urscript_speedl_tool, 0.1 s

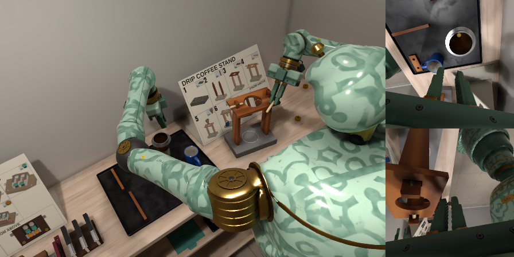R 229 724 808, -36 82 -43, 77 0 -64, 8. L -182 772 782, 18 98 1, -12 1 99, 22. Base. Camera 1824, -7 72 69, 100 9 0

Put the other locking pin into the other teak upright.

speedl(in_tool([0.143, -0.053, -0.167, 0.72, -0.71, 0.77]), a=5) # right
rq_move(254) # right
speedl(in_tool([0.000, 0.000, 0.000, 0.00, 0.00, 0.00]), a=5) # left
rq_move(204) # left
set_base([0.000, 0.000, 0.00])
